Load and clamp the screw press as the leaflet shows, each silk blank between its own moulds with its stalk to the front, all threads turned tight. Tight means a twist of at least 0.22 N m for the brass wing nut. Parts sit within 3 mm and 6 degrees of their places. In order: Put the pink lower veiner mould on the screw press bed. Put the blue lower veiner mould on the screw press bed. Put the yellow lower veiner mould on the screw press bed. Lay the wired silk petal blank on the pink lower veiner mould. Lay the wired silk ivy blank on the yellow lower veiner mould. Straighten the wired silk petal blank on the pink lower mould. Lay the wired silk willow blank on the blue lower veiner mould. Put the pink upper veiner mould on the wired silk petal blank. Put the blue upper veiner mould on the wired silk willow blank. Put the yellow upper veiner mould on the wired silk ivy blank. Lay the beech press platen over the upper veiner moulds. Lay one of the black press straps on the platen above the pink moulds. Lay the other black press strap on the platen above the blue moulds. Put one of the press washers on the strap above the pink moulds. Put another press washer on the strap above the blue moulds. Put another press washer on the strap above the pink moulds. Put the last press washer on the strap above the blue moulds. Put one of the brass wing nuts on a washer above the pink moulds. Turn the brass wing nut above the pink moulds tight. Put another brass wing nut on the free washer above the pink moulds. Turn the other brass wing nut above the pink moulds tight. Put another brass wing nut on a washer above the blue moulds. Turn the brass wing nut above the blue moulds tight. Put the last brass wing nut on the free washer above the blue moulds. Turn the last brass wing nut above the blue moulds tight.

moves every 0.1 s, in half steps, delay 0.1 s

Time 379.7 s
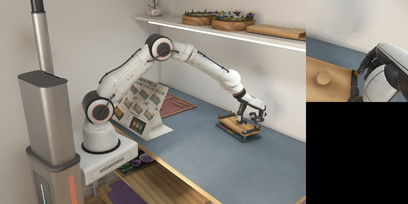C523 R624680601504600497599497515021t524537655i524596657m509561605r486557594l470556585e502569563

R508496500501468499500
R509496497501468499500
R509496497500468500500
R508496500500466500500
R507498502501466499500
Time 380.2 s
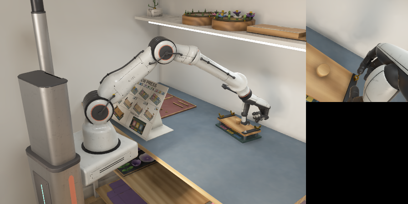C523 R626679601505600496590497545021t524537655i524596657m509561605r486557594l470556585e505571560

R508496500501466499500
R510496499501464499500
R511496500501458499500
R514498500501450499500
R516498499501446499500
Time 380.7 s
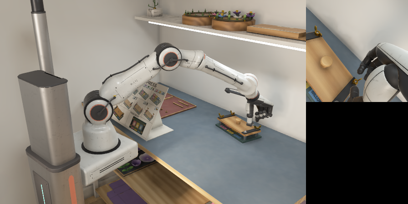C523 R630679601508600497563497578021t524537655i524596657m509561605r486557594l470556585e513580555

R516498499501448499500
R516496499501452499500
R514498498501462499500
R511500497503472500500
R504498499501484501500
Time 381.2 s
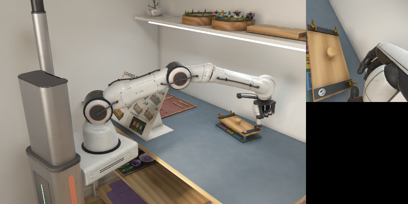C523 R635679602511599500527497596021t524537655i524596657m509561605r486557594l470556585e523602553

R499498499501494501500
R497496500
R497498500500500500500
hold
R497498500
Rt500503500i500498500
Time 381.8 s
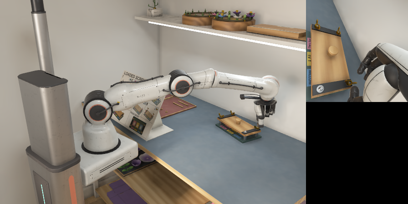C523 R635679602510599501524497597021t524537655i524596657m509561605r486557594l470556585e524606553

R497508500t501509500i501493500
R497522500t501505500i501495500
R496530501t501507497i501494497m500500498r500500497l500500498
R496526501503502500500t500499500i500497500m500501500r500500499l500499500
R497514500501514501500t499500500i500496500
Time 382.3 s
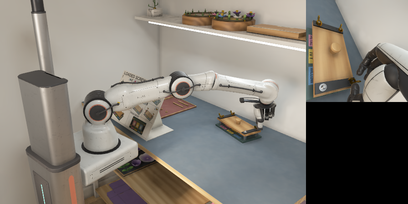C523 R635685602510600501525496597009t525545653i525589655m509562604r486557592l470556584e524607553

R497502497501526504500t499500501r500500501l500500501
R497494500503532506500t500503500i501496500r500500501
R496496498503536506500t500504500i500497500
R497496500503536503500t501504498i501496498r500500499l501500499
R497496500503534503500t501512495i502488494m500500496r500500496l501501497
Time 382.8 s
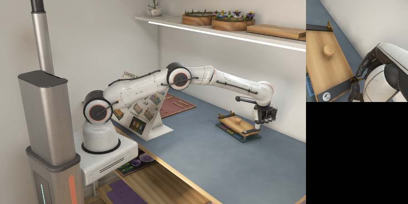C523 R635686601504600502553496585005t524547654i525585656m509562605r486557594l470555585e520595554

R496496498503534503500t500501501i500500501m500500501r500500501l501500500
R496496498501536501500t500502500i500497500m500500499r500500499l500500499
R496498498500536500500t501503499m500500495r500501496l500500497
R496498498500536500500t501503499i500496499m500500495r500500496l501501496
R496498498497536500500t501502499i500497499m500500495r500500496l501501496
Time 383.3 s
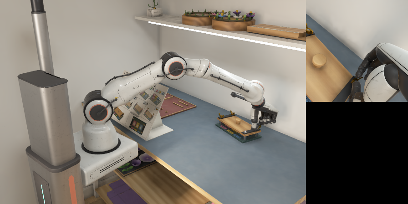C523 R634686601502600503576496565002t524550653i526582655m509562601r486557590l470556581e517587555

R496498498497534500500t501501500i500498500m500500496r500501496l501501497
R496498498499536499500m500500496r500501496l500501497
R494500497499536499500t502500500i500499500r499501498
R494500497497534500500m500500501r499501500l500500501
R494500497497534500500m500500503r499500502l500499502
